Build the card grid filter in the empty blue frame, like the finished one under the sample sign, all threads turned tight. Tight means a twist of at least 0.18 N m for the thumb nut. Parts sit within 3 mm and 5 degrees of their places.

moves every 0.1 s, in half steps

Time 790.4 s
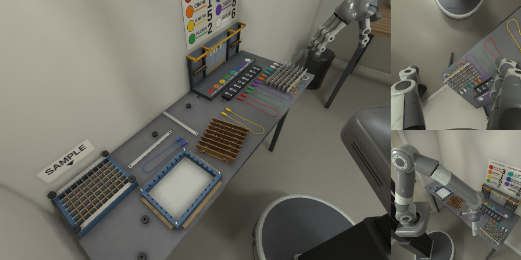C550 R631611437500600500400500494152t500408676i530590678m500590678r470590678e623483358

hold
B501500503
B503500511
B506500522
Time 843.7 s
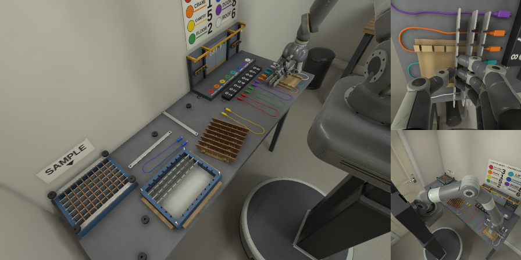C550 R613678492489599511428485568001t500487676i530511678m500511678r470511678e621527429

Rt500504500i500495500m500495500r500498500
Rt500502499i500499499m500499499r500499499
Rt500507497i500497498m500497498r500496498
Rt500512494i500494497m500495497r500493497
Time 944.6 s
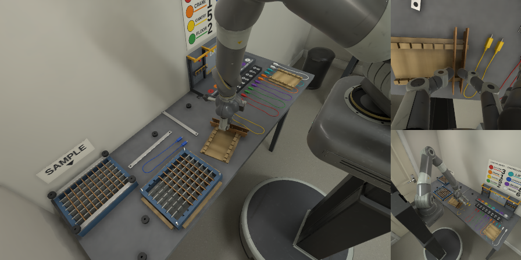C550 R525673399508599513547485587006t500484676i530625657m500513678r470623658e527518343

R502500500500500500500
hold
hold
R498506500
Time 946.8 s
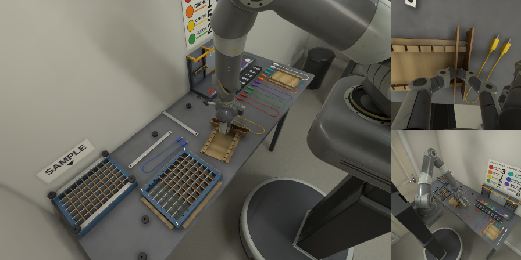C550 R525678400508599513547484587000t500488675i530618662m500509677r470616664e525521345

R500468498i500492506r500494505
R500456500i500492505r500497502
R500460500i500492505
R500470500i500492505r500498501
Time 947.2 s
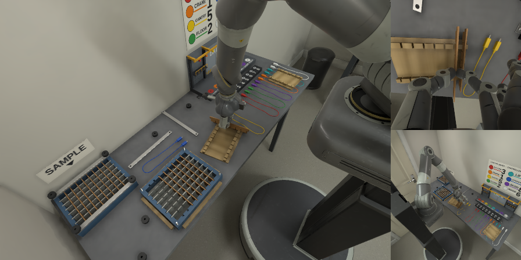C550 R525669399507599513547485587000t500488675i530608669m500509677r470609670e529516341

R500484502i500492505r500497502
Ri500492505r500497502
R500500500i500492504r500496502
R500500500r500499501
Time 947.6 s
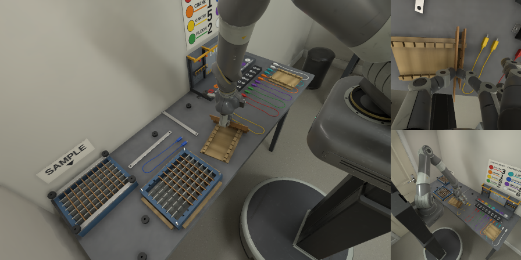C550 R525667399508599513547485587000t500488675i530599675m500509677r470605672e530515339

Rr500499500
R500492500i500497501r500499501
R500480500r500502499
R487474483
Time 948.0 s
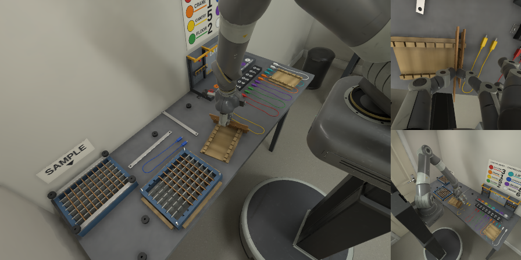C550 R525665399507599514547484587000t500488675i530595676m500509677r470603674e531514338

R467476456498502500500
R449486436498506500500
R438496425500508500500
R436500419498506500500
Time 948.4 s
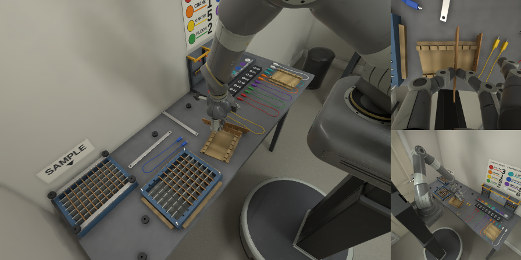C550 R514662386508599512550485585000t500488675i530594676m500509677r470606672e532515323

R435500417498506500500
R435500417498508500500
R435500417498508500500e509528433
R434500419498506502500e509528441
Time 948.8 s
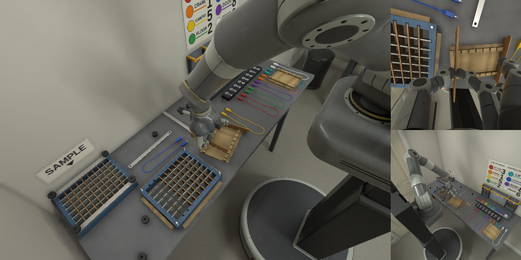C550 R500662368508599511555486582000t500488675i530594676m500509677r470606672e534520307

R433502417498506502500e510528449
R436500419498506502500e509528455
R436500419498506502500e507528459
R435500417498506500500e503530466
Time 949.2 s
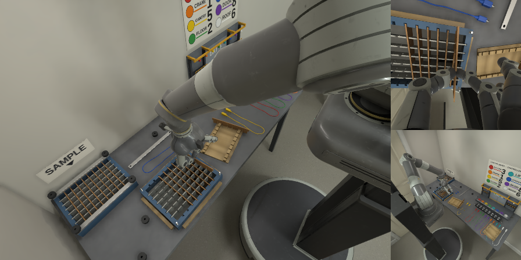C550 R485662349508599510559487580000t500488675i530594676m500509677r470606672e536527296

R435500417496508500500e502534470
R434500419496508502500
R436502419498506502500
R447514432498506502500
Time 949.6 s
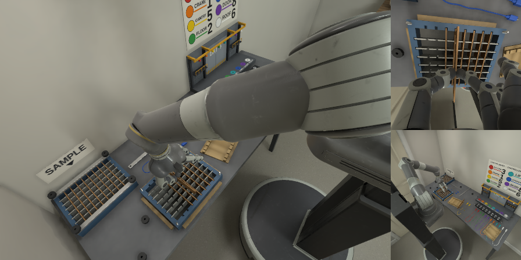C550 R470662330508599508564489576000t500488675i530594676m500509677r470606672e536535289

R462534453
R480538477
R494532494
R500518500498500502500
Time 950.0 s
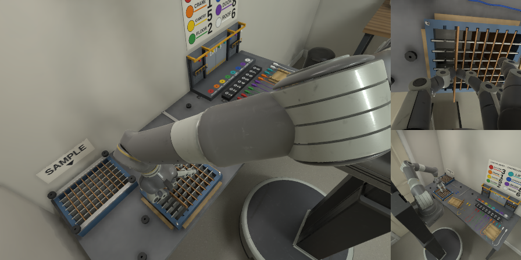C550 R465669323508599507565489575000t500488675i530594676m500509677r470606672e534543288

R502506502
hold
hold
hold
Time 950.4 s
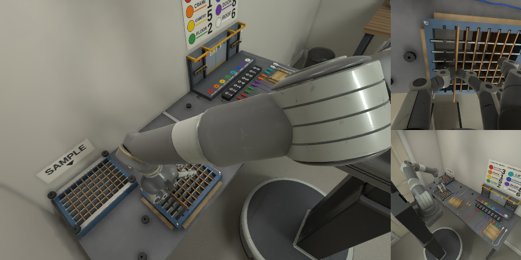C550 R465670323507599507565490575000t500488675i530594676m500509677r470606672e534543288

hold
R500506500
R498512500500502500500
R498516500
R500518500
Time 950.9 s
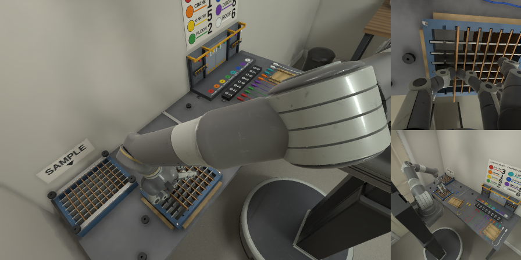C550 R465673323508599507566490575000t500488675i530594676m500509677r470606672e533545288

R500516500
R500516500
R500516502
R500514502
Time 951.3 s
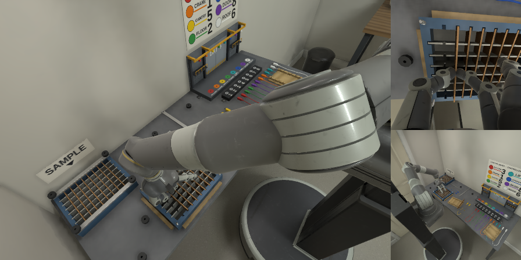C550 R465676323508599507566490575000t500488675i530594676m500509677r470606672e532548289

R500508500
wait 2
Rt500506497m500489495r500501499
Rt500499500m500499500r500501500
Rt500498500m500501500
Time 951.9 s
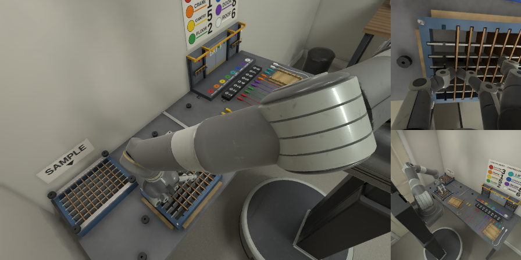C550 R465677323508599507566490575000t500488675i530594676m500509678r470605672e532548289

Rt500497500m500502500r500501499
Rt500496500m500503500
Rt500496500m500503499r500499501
Rt500495500m500504499r500498502
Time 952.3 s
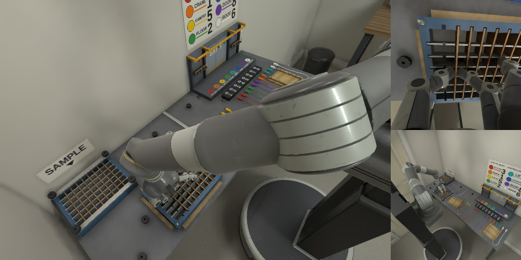C550 R465677323508599507566490575003t500486675i530594676m500512677r470606672e532548289

Rm500504500r500499501
Rt500496501r500501500
Rt500496501m500503501
hold
hold
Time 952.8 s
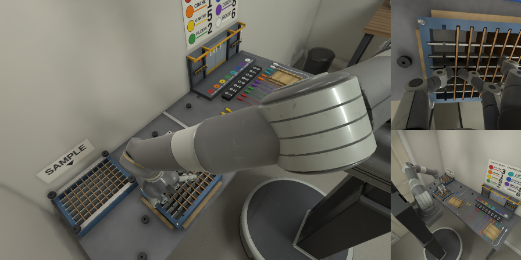C550 R465677323507599507566490575008t500482675i530594676m500514677r470605672e532548289

R502490502t500498502i500524486m500503502r500511492
R502476502t500499501i500530481m500501501r500519485
R507458510t500505498i500521486m500492497r500516488
R518448523500498500500t500512496i500501499m500483493r500507494
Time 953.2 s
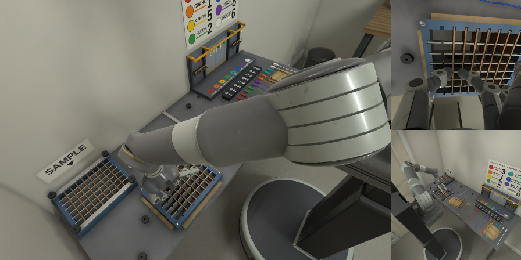C550 R466670325507600507566490575005t500483675i530619661m500511676r470618663e533544289

R538462549500496500500t500503500i500505496m500500501r500508493
R556484572502494498500t500501500i500504497m500500501r500505496e505462516
R562496581502492498500t500498502i500507495m500506504r500506495e501470518
R562498581502494498500r500502498
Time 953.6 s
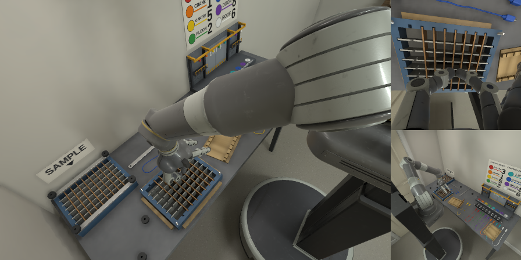C550 R478667341507599508562489578002t500485675i530623658m500511677r470624657e535534292

R564500581502494498500m500503501
R564500581502494498500
R564500581502494498500m500501500
R564500581502494498500
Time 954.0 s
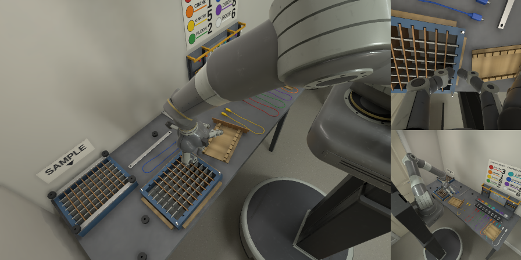C550 R492667359508599509558488581005t500484676i530624657m500513678r470625657e533527301

R562500581502494500500
R562500581502492500500
R564500581504492498500
R564498581504494498500
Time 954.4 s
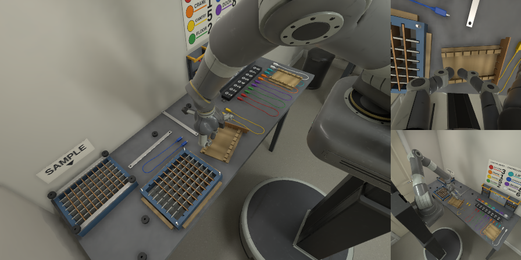C550 R507667377508599511553486584005t500484676i530624657m500513678r470625657e531521315

R564498581502494498500e489484565
R564500581502494500500e491484571
R565500583502494500500
R562502579502494498500
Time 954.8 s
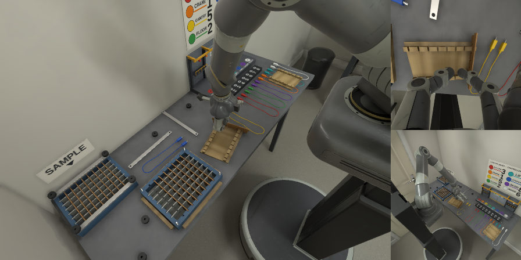C550 R521667396507599512548486586005t500484676i530624657m500513678r470625657e529517332

R551510564502496498500
R538520547502498500500
R520524525
R507524508
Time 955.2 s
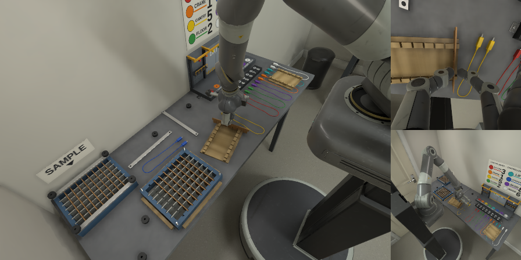C550 R528672405508599513547485587005t500484676i530624657m500513678r470625657e528517346

R500514500
hold
hold
hold
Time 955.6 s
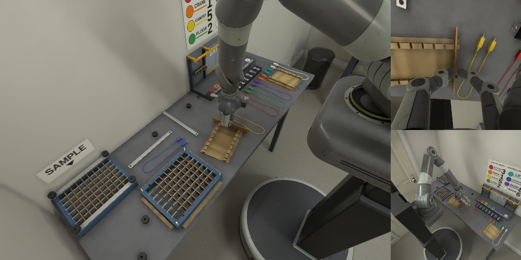C550 R528673405508599513547484587005t500484676i530624657m500513678r470625657e527518347

R498506500
R498514500
R500520502
R500520502
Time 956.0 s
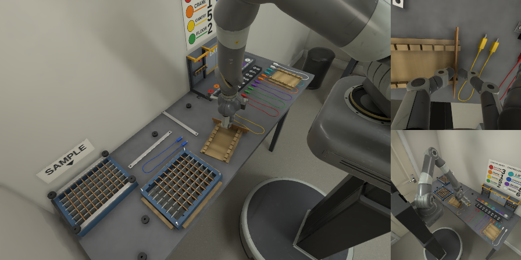C550 R528676405508599514547484587005t500484676i530624657m500513678r470625657e526520349

R500516500
R500512500
R500506500
R500502500
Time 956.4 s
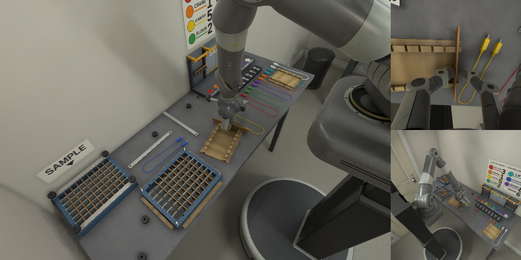C550 R528678405508599514547484587005t500484676i530624657m500513678r470625657e525522351

hold
hold
Rt500505500m500495500
hold
Rt500505500m500494500
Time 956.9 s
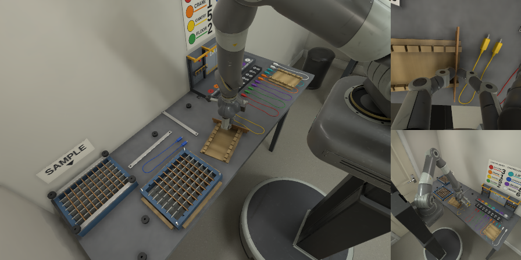C550 R528678405508599514547484587000t500487676i530624657m500511679r470625657e525522351

Rt500502499m500496498
Rt500507496i500496504m500487493r500495505
Rt500512493i500493506m500480489r500493506
R500494500t500514493i500493506m500479489r500493506
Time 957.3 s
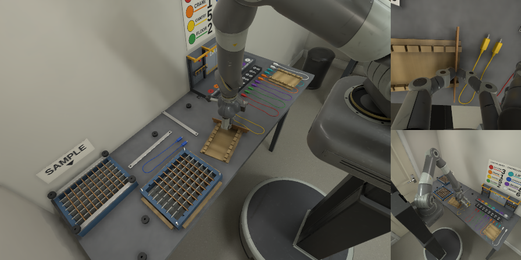C550 R528678405508599514547484587000t500488675i530620661m500509677r470620661e525522351

R500484500i500492506r500492506
R500472500i500492506r500492506
R500458500i500492506r500492506
R500456500i500492505r500492505
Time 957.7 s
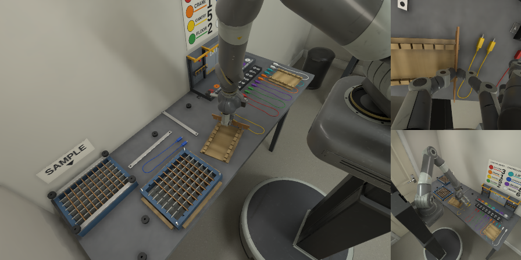C550 R527671405507599514547485587000t500489675i530611668m500509677r470611668e528518347

R502468500i500492505m500480490r500492505
R500482500i500494504r500493504
Ri500493504r500492504
hold
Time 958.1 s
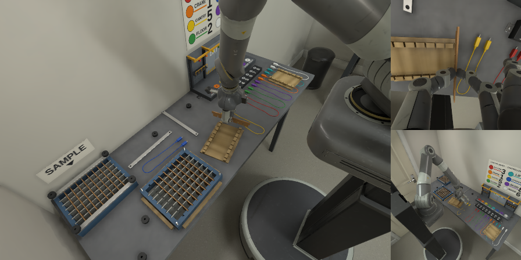C550 R527667404508599513547485587000t500489675i530602673m500509677r470601673e530515344

R502500502i500498501r500494503
Ri500498501r500494503
hold
R500498500
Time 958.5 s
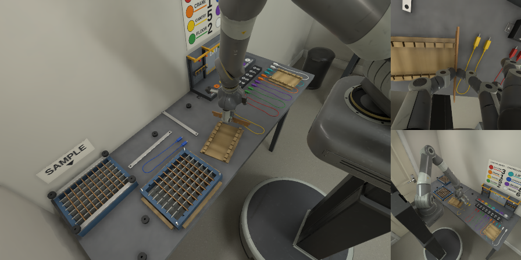C550 R528667405508599513547485587000t500489675i530600674m500509677r470595676e529515344

R500488500
R498478496
R480476473
R460480449498504500500
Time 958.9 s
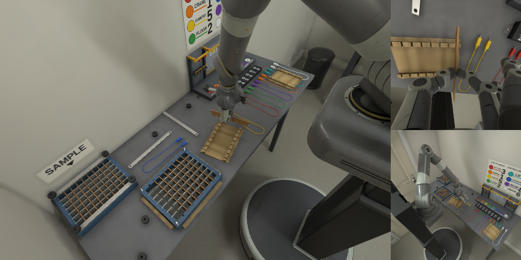C550 R525663401507599513547485587000t500489675i530600675m500509677r470595676e531513339

R444488430498506500500
R438496423500506500500
R436500419500506500500e503524413
R435502417498506500500e506526419
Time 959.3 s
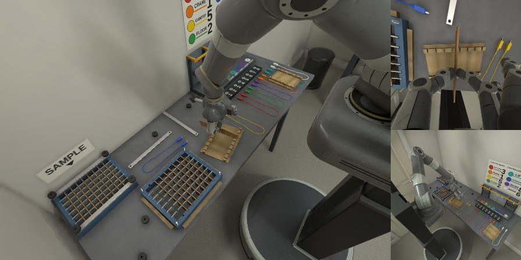C550 R511662383508599512552486584000t500489675i530600675m500509677r470595677e532516321

R435502415498506502500e509524429
R435500417498506502500e511522437
R435500417498506500500e511522441
R436500419498506500500e510526447
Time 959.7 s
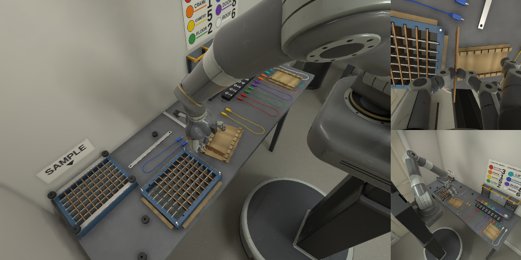C550 R496662364508599511556486582000t500489675i530600675m500509677r470595677e534522305

R436500419498506502500e510526451
R435500417498506502500e509526457
R435500417498506502500e507528461
R433500417496506502500e505532463
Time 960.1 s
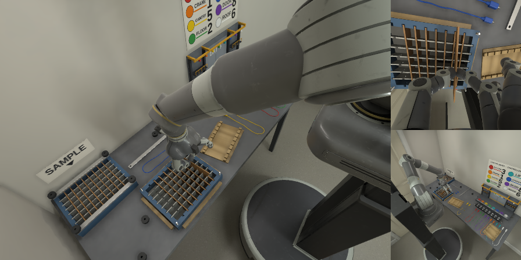C550 R481662345508599510560488579000t500489675i530600675m500509677r470595677e537528295

R435500417496506502500e502534470
R436500419498506502500
R436500419498504502500
R438504421498504502500
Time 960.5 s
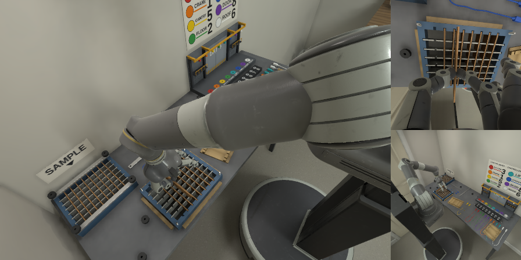C550 R467662327507599508564489576000t500489675i530600675m500509677r470595677e537536288

R451520438498504502500
R469536460498504502500
R487538483
R496528496
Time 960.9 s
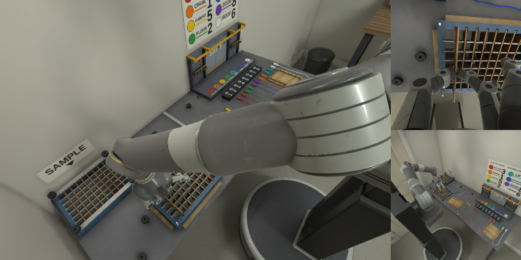C550 R461669319507599508566490575000t500489675i530600675m500509677r470595677e534545287

R500514500
hold
R502500502
hold
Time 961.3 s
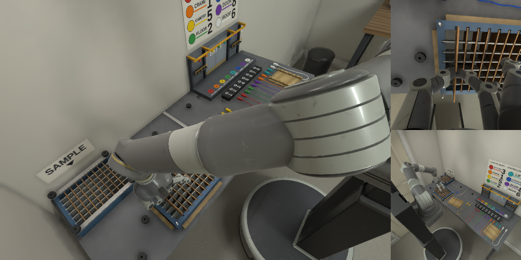C550 R461670319506600507566490575000t500489675i530600675m500509677r470595677e534546287

hold
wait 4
R500504502500500498500
R498512502
R498516502
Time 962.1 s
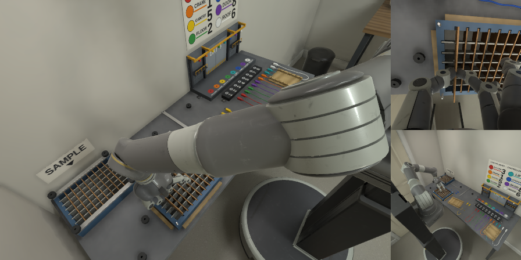C550 R461671319507599507566490575000t500489675i530600675m500509677r470595677e533547287

R500516500
R502516500
R500516502
R500514502
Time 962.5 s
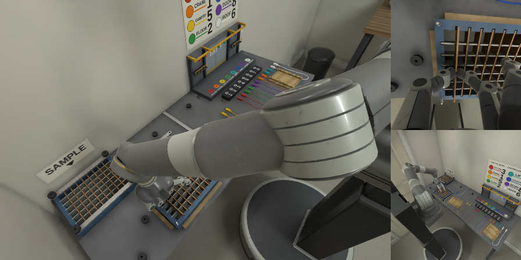C550 R461675319507599507566490575000t500489675i530600675m500509677r470595677e532550288

R500512500
hold
R500502500
hold
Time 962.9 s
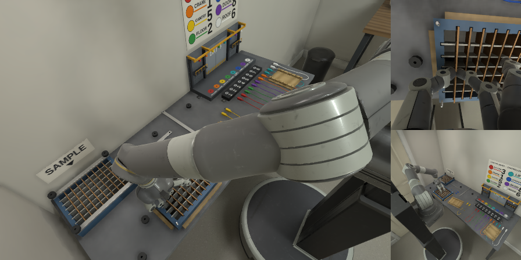C550 R461677319507599507566490575000t500489675i530600675m500509677r470595677e532551288

hold
Rt500508497i500499500m500488495
Rt500501499i500499500m500498499
Rt500499500i500501500m500501500
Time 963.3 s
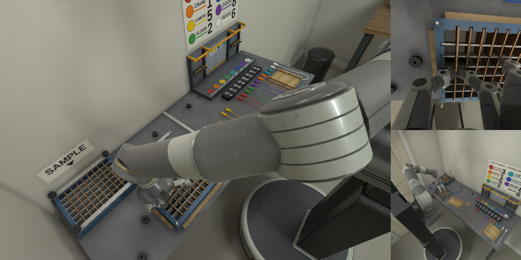C550 R461677319507599507566490575000t500488675i530598675m500510678r470595677e532551288

Rt500497500i500501500m500502500
Rt500496500m500503500
Rt500496500m500503500
Rt500495500
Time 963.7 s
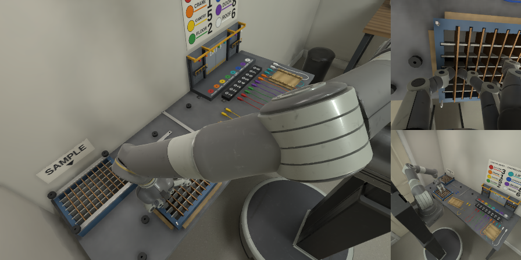C550 R461677319507599507566490575003t500486675i530600675m500513678r470595677e532551288

R500500500
Rt500495501m500502500
Rt500495501
hold
Rt500495502m500502500
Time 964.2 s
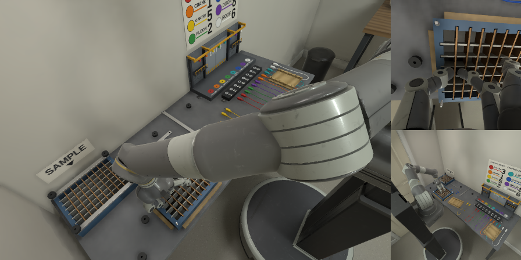C550 R461677319507599507566490575006t500484674i530600675m500514677r470595677e532551288

Rt500495502
Rm500502500
Rt500495502m500502500
hold
R500496500t500494502m500502501
R500488500
R500474500m500500501
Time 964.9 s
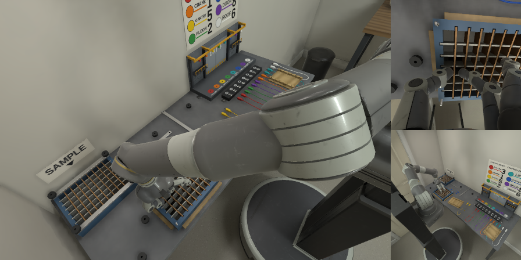C550 R461675319507600507566490575012t500480676i530600675m500516678r470595677e532549288

R500460500t500499501i500503498r500504498
R500460500t500502500i500513492r500516491
R500470500i500519487m500501500r500517491
R500484500i500518487m500501500r500516490
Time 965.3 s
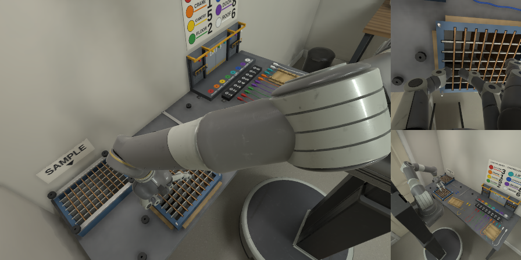C550 R461667319507600507566490575012t500480676i530610668m500516678r470607670e534544287

Ri500513490r500515489
Ri500508494r500512490
Rr500509492
Rr500505496
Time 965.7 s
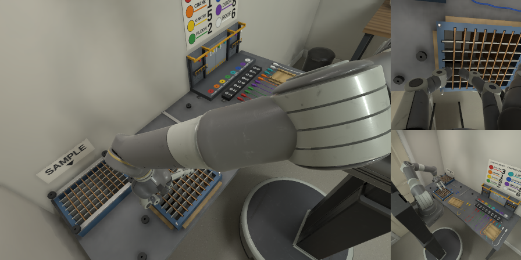C550 R461667319507599507566490575012t500481676i530624658m500516678r470622659e534544288

Rt500496502i500501499m500505502
Rt500477507m500524506
Rt500455507m500546506
Rt500438500m500557500
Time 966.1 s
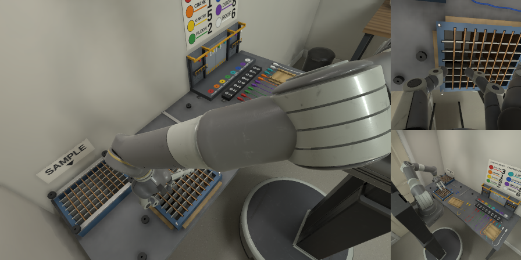C550 R461667319507599507566490575052t500463682i530623659m500538684r470625657e534544288

Rt500446494m500552494
Rm500533493
Rt500482494
Rt500491497
